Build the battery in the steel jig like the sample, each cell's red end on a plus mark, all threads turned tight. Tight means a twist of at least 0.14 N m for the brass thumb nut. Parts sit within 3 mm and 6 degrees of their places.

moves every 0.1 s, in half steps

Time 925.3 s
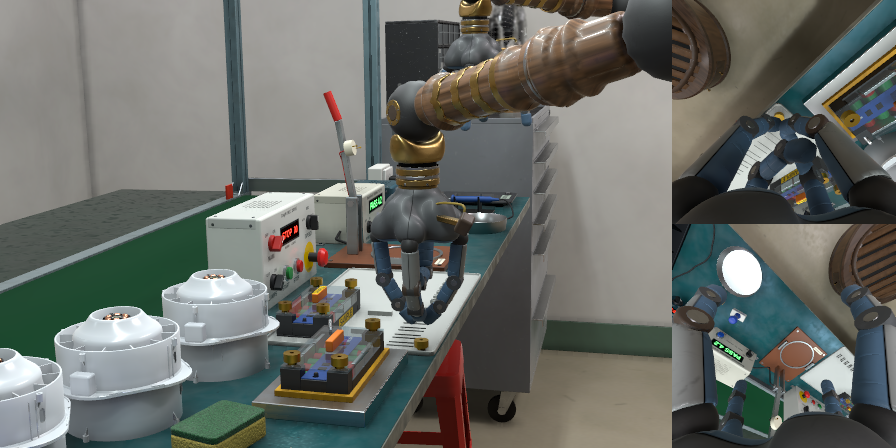C512 R573548744500600500468500405196t500390679i609500679m500609679r391500679e668489785 L525602559500600500471500404000t500503672i510493679m500526614r489494679e583506476

Lt500484488
Lt500485489
Li499508500
Lt500486490
hold
hold
Lt500487490
hold
Lt500487490
Lt500487490
Lt500486490
Lt500486489
Lt500486488
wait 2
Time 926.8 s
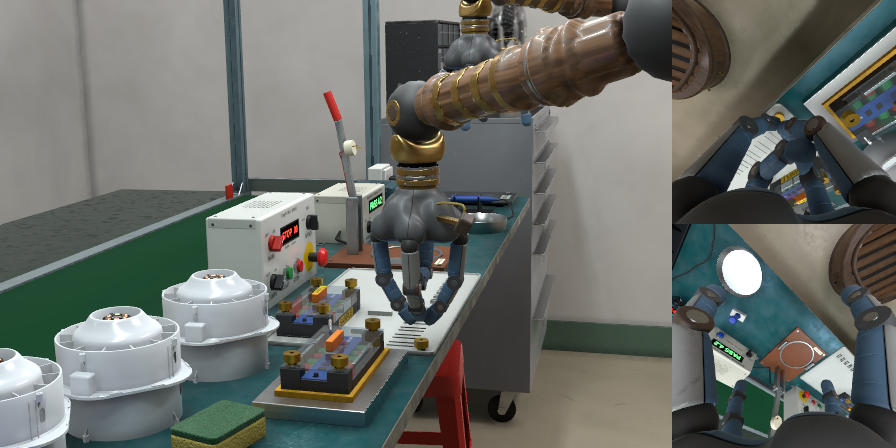C512 R573548744500600500468500405196t500390679i609500679m500609679r391500679e668489785 L525602559500600500471500404000t500499672i512492680m500526613r487493680e583506476

Lt500487490
Lt500489491
Lt500489492
hold
L502500501
L502504501t500489492
L503506499
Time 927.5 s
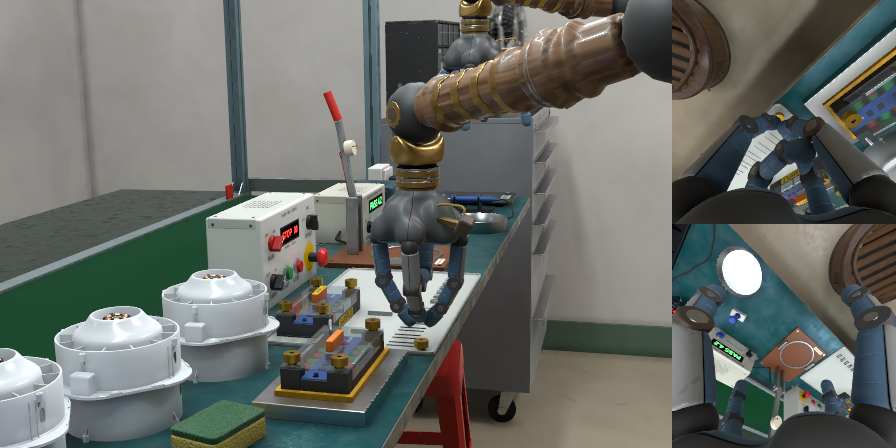C512 R573548744500600500468500405196t500390679i609500679m500609679r391500679e668489785 L525602560500600500471500404000t500500673i513493680m500525613r487494680e582507476

L501504498
L501502498
hold
hold
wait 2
Lt500489491
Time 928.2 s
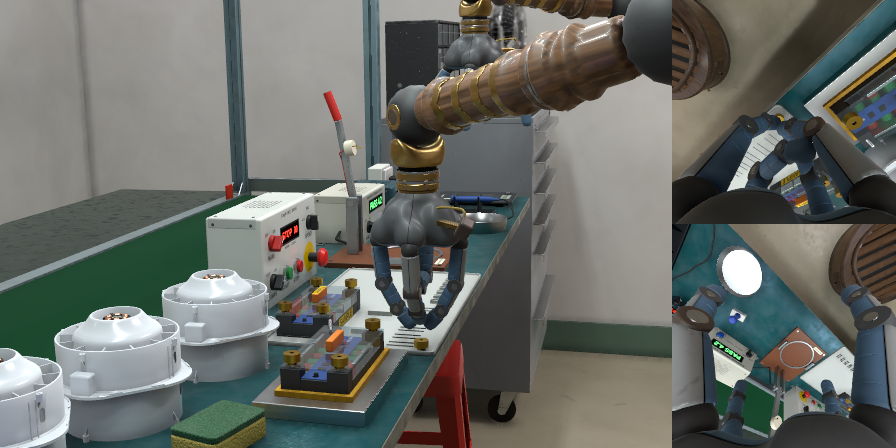C512 R573548744500600500468500405196t500390679i609500679m500609679r391500679e668489785 L525603559500600500471500404000t500498672i513493680m500525613r486495680e583507476

hold
Lt500489490
Lt500492491
Lt500494493
Lt500494494
Lt500495494
hold
Lt500496495
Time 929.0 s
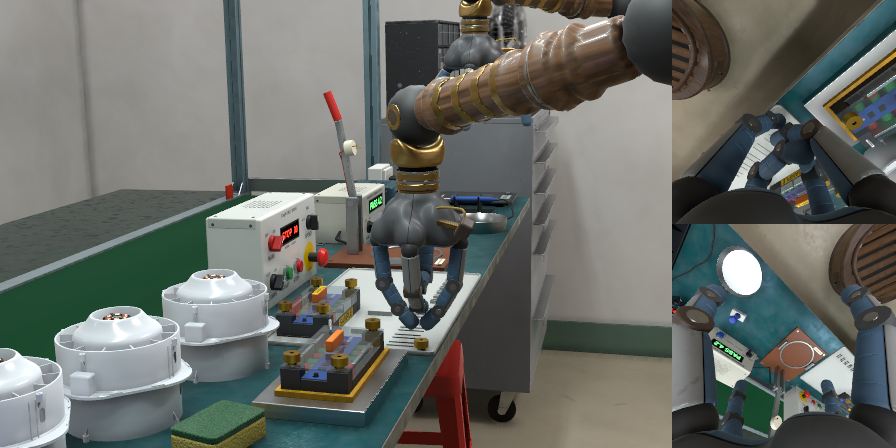C512 R573548744500600500468500405196t500390679i609500679m500609679r391500679e668489785 L525603559500600500471500404000t500486658i510500679m500524613r490500679e583507476

L502506501t500496495
L502518501t500496495
L502522501
L502522501t500497497
L503516499
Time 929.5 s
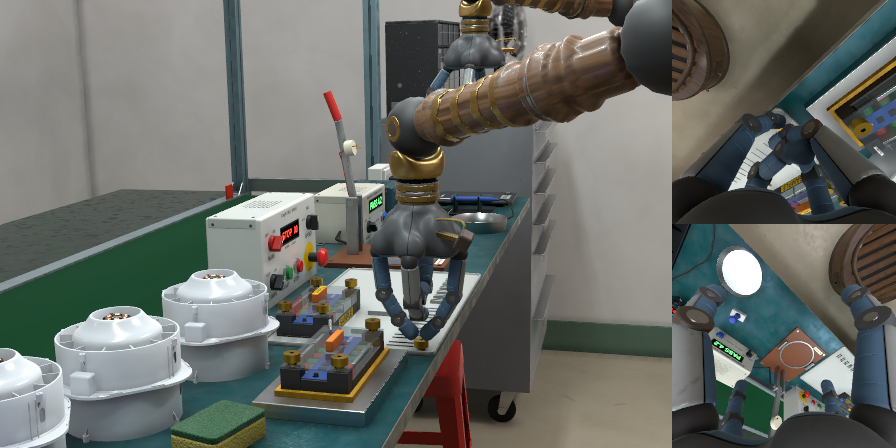C512 R573548744500600500468500405196t500390679i609500679m500609679r391500679e668489785 L525608560500600500471500404000t500484654i510500679m500524612r490500679e582510477

L503510499
Lt500498499
hold
Lt500499500
Lt500499500
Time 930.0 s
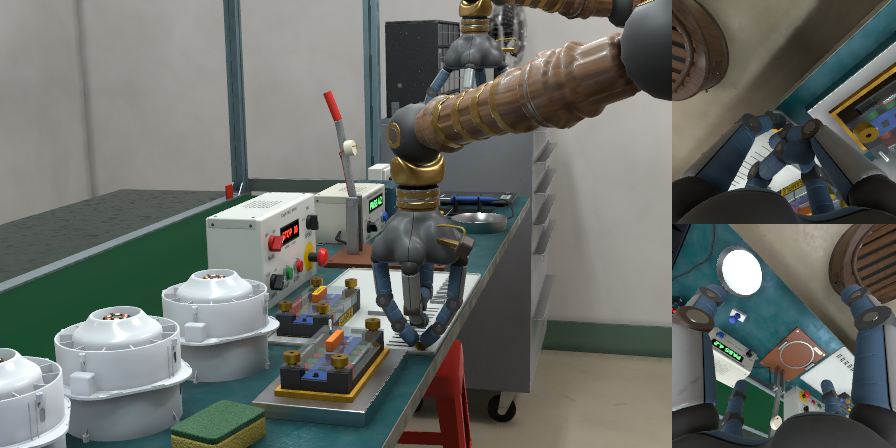C512 R573548744500600500468500405196t500390679i609500679m500609679r391500679e668489785 L525609560500600500471500404000t500485656i510500679m500524613r490500679e583511477

Lt500498499
L503500502t500496495
L505500508
L506498516t500496494e485496512
L508498521i500499500r501499500
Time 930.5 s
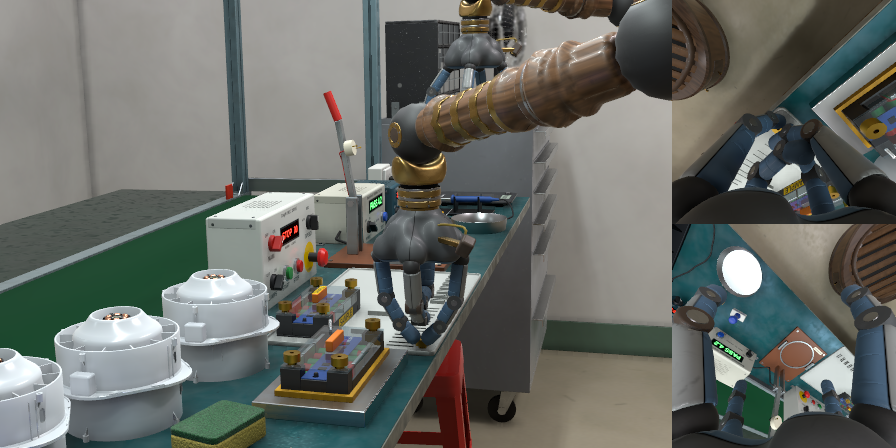C512 R573548744500600500468500405196t500390679i609500679m500609679r391500679e668489785 L525609562500600500471500404000t500484654i510500679m500524613r490500679e581511478

L508498524
L510500525
L509500520
L506498513t500498499
L505496508i500501500r499501500
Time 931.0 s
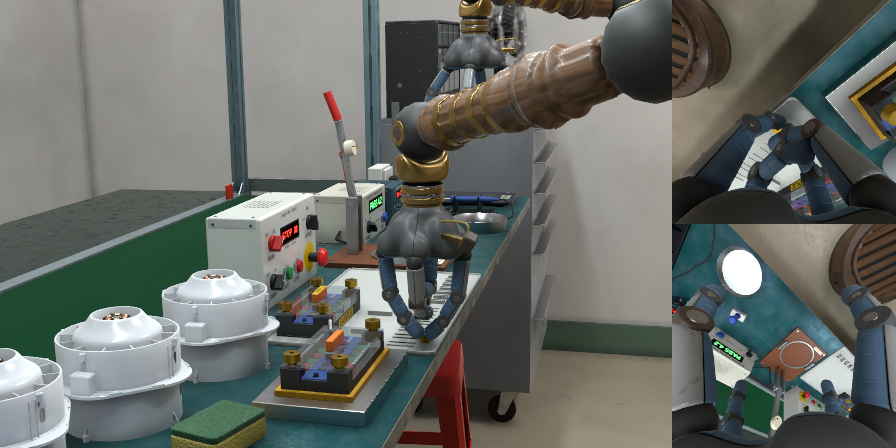C512 R573548744500600500468500405196t500390679i609500679m500609679r391500679e668489785 L527609567500600500471500404000t500484653i510500679m500524612r491500679e579511481

L503492502t500498500
L502482501t500498500
L502474501t500498500
L503474499t500499500r500499500
L501480498t500498499i500499500
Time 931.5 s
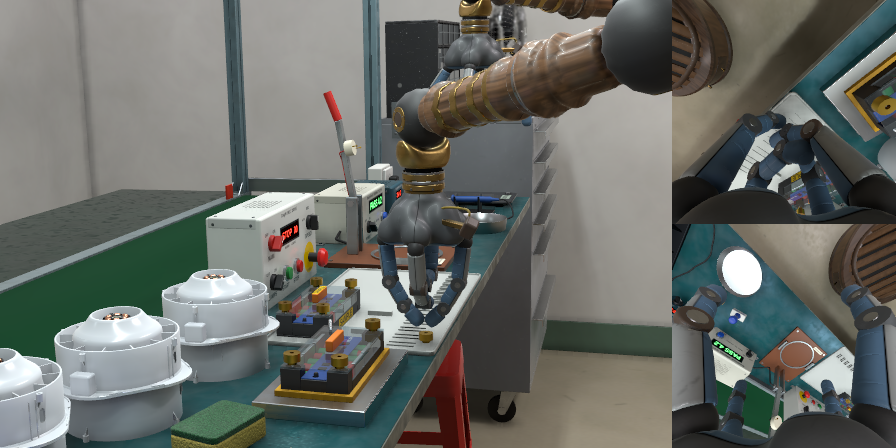C512 R573548744500600500468500405196t500390679i609500679m500609679r391500679e668489785 L527604568500600500471500404000t500486657i510501679m500524613r490500679e579509480

L501488498t500496495
hold
hold
L502500501500468500500t500497496
L501502503500434500500e502524504
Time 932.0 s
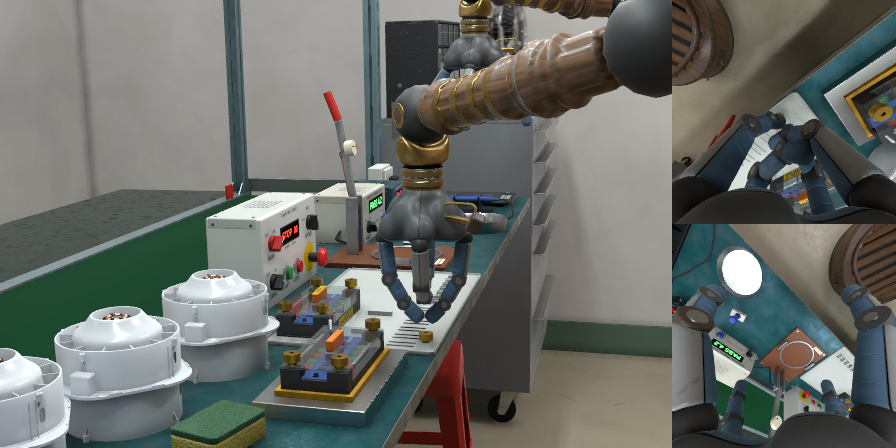C512 R573548744500600500468500405196t500390679i609500679m500609679r391500679e668489785 L527603568500600500488500401000t500484653i510500679m500524613r490500679e579510480

L501502503500424500500
L503502502500422500500
L503502502500420500500t500498499
L503502502499422502500e506532506
L502502504499422502500t500498500
